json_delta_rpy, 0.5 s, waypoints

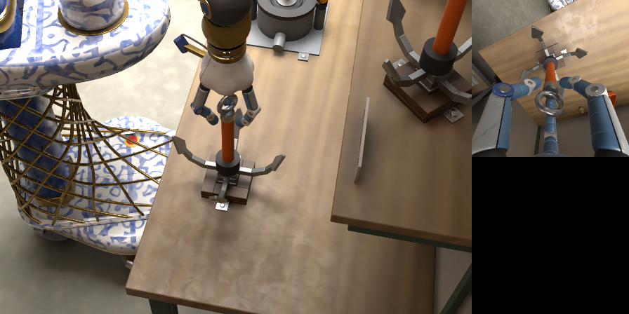R 309 -459 220, 0 -1 -100, 95 31 -1, 35, tips 0 -25 147, 22 13 146, -22 13 147. Base. Camera 223 -1198 1127, 8 58 -81, 99 -13 0

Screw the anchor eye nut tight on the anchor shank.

{"arm": {"position": {"x": 0.4, "y": 0.0, "z": 0.1}, "rotation": {"roll": 0.0, "pitch": 0.0, "yaw": 25.3}, "grip": 0.26, "thumb": {"thumb_x": 0.0, "thumb_y": -1.0, "thumb_z": 0.0}, "index": {"index_x": 1.0, "index_y": -0.1, "index_z": 0.0}, "middle": {"middle_x": -0.5, "middle_y": 0.5, "middle_z": -0.4}}, "base": {"forward": 0.0, "left": -0.1, "turn_left": 0.0}}
